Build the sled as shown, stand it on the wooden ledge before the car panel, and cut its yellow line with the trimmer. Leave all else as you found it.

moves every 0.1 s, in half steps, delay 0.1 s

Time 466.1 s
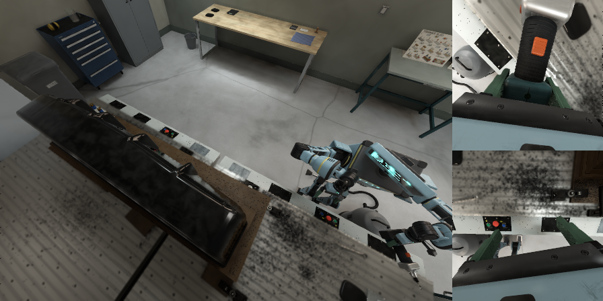C560 R657758308485595473404493529110e623733383 L755780246503596472401499486070e828738249

L531520456498464499500e514512501
L531520456498464499500e512510501
L530524458498464499500e514512501
L530528458497464500500e510516500
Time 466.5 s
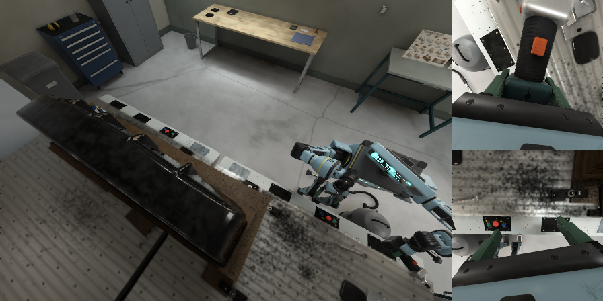C560 R656758308485595473404493529110e623733383 L761786236511596474409499459070e832742249

L530534458498464499500e508518499
L534546453498466499500e508520499
L537558448497466500500e511530498
L537568448499464502500e510536497
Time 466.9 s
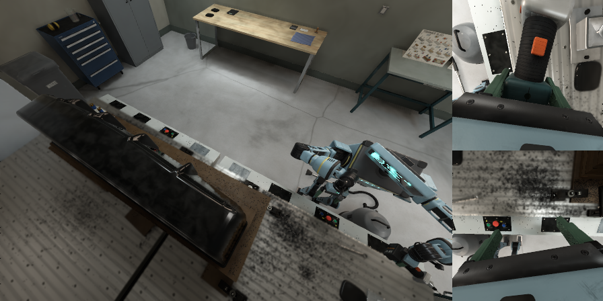C560 R656758308485595473404493529110e624733383 L768797225518596478424499435070e835747249

L536574450500464500500e502530497
L533574450498464499500e494528495
L530566455497468498500e494528495
L519536474497480498500e491514496
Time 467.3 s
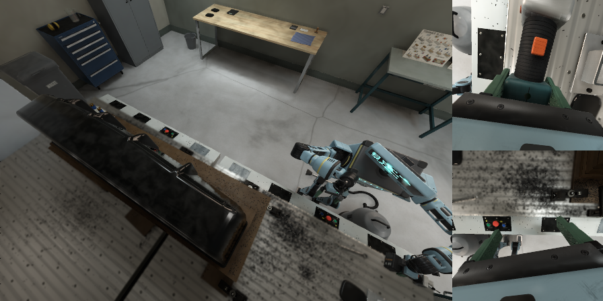C560 R656758308485595473404493529110e623733383 L776815214522596485445500417070e836755248

L506506495498494499500
hold
L498490503
hold
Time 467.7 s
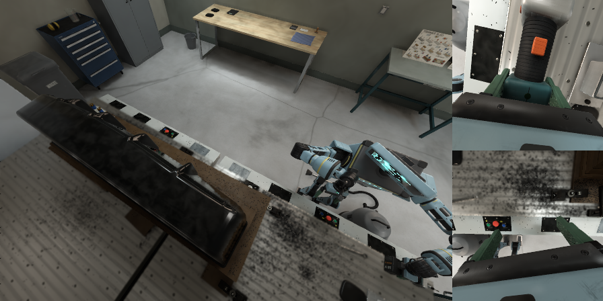C560 R656758308485595473404493529110e623733383 L778819211523596485450499414070e836757248

L499492502498500496500
L494510501
L484538498
L481558496500502497500
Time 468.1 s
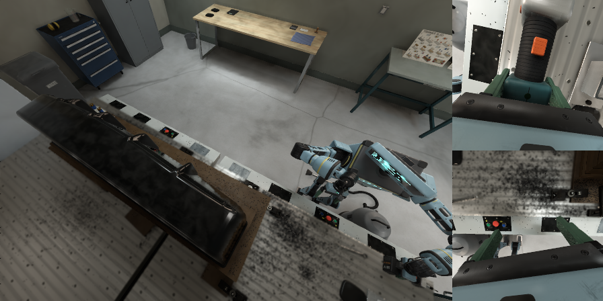C560 R657758308485595473404493529110e623733383 L777822211524596485450499414070e835757248

L484560496
L490552497
L496544499
L500534500
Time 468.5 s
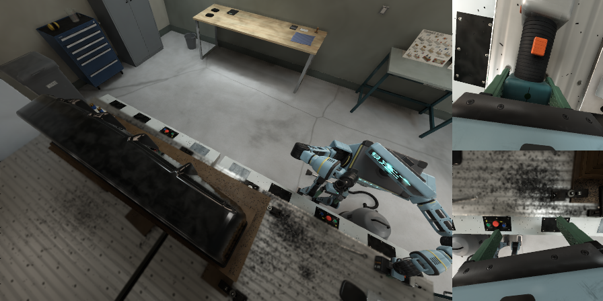C560 R656758308485595473404493529110e623733383 L774836210524596485449500414070e830764247

L500522503
L499510502
L499506502
L499502502
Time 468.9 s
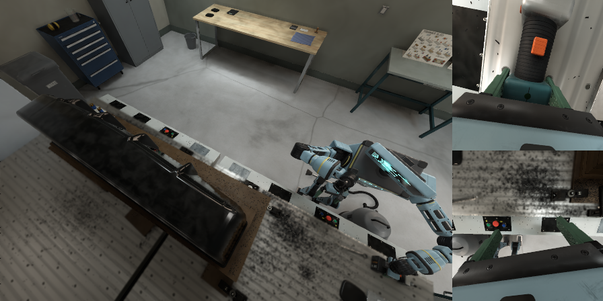C560 R657758308485595473404493529110e623733383 L774842210524596485449500414070e829767247

L499496502500500497500
hold
hold
L502502501498500499518
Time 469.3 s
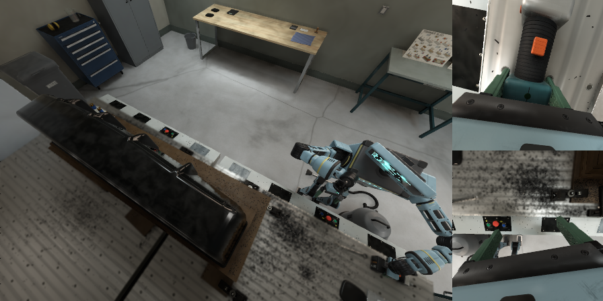C560 R657758308485595473404493529110e623733383 L774843210525596486449500414070e829768246

hold
hold
L500502500
L500486500
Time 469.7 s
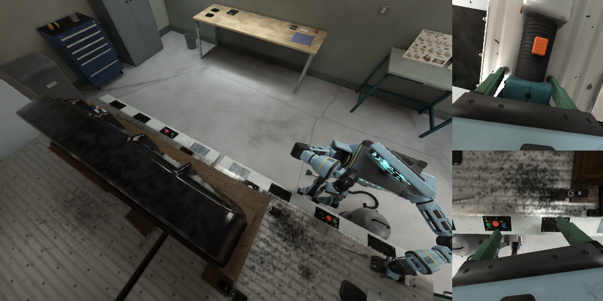C560 R656758308485595473404493529110e623733383 L774843210525596485449500414088e829768246

L500458500
L500436500e512466501
L500430503e507464500
L503428507e510468503
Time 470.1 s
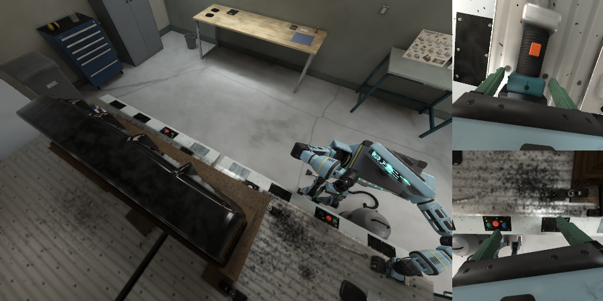C560 R656758308485595473404493529110e623733383 L774833210525596485449500414088e830764246

L507426515e516470504
L512424524502498501500e524468507
L517418532
L519414536
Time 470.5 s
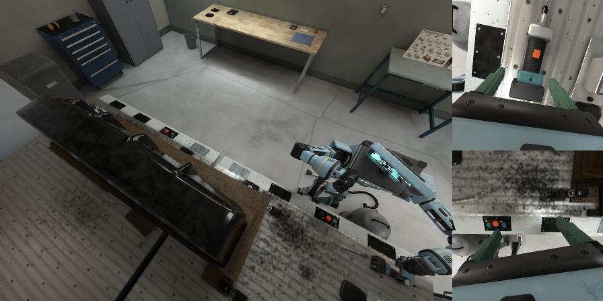C560 R656758308485595473404493529110e623734383 L776816214525596485449500414088e834757248

L521418540
L515436530
L507472515
hold
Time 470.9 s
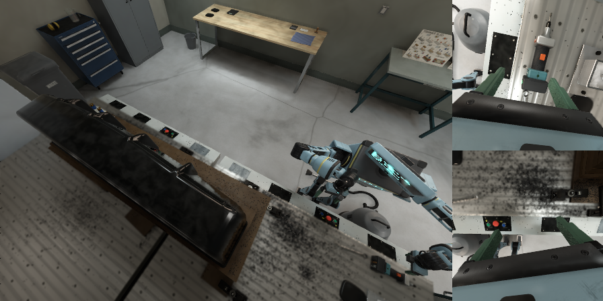C560 R657758309485595473404493529110e623733383 L780800221524596485449499414088e841751250

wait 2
L500500500
hold
L501500498
hold
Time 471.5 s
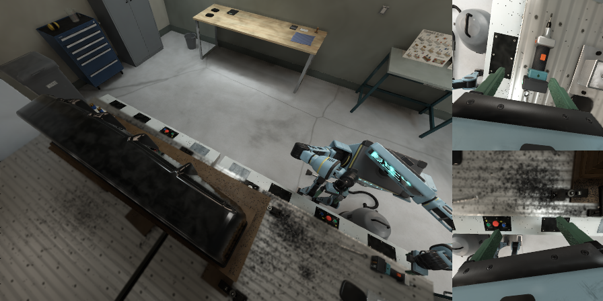C560 R656758308485595473404493529110e623733383 L780800221525596485449500414088e840750250

hold
hold
hold
hold
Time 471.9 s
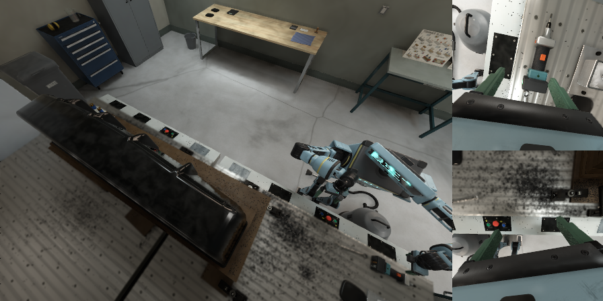C560 R656758308485595473404493529110e623733383 L780800221525596485449500414088e841750250

hold
hold
hold
hold
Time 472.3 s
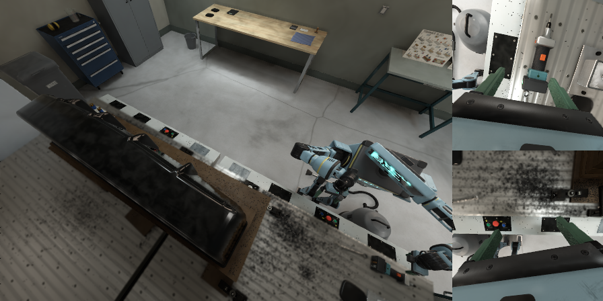C560 R656758308485595473404493529110e623733383 L780800221525596485449500414088e841750250

done
